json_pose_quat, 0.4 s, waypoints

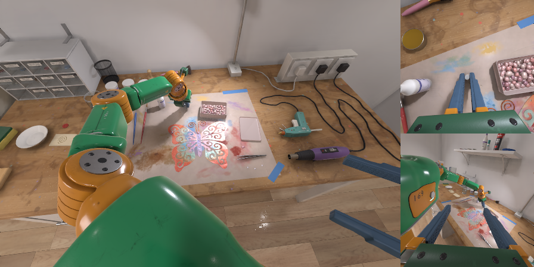R 285 -77 323, -6 97 -23, 99 8 7, 80. L 465 423 24, 39 22 -89, 48 -88 -1, 11. Camera 109 46 546, 44 35 -83, 63 -78 0
{"right": {"position": [0.285, -0.077, 0.323], "rotation": [0.437, -0.515, -0.590, -0.442], "gripper": 0.080}, "left": {"position": [0.465, 0.423, 0.024], "rotation": [0.061, -0.942, -0.242, -0.223], "gripper": 0.011}}

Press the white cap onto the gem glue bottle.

{"right": {"rotation": [0.437, -0.515, -0.590, -0.443]}, "left": {"position": [0.463, 0.424, 0.048], "rotation": [0.064, -0.940, -0.246, -0.226], "gripper": 0.000}}
